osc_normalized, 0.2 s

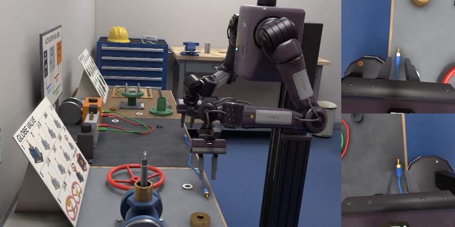R 294 -189 71, 3 -30 -95, -100 0 -3, 29. L 298 349 69, 0 30 -95, 100 -1 0, 29. Base. Camera 567 1565 627, -11 -96 -28, -99 10 5

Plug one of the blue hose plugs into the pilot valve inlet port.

[-0.001, -0.002, -0.097, -0.014, 0.029, -0.016, 0.47, -0.003, -0.011, -0.096, 0.011, -0.007, 0.000, 0.47, 0.000, 0.000, 0.000]
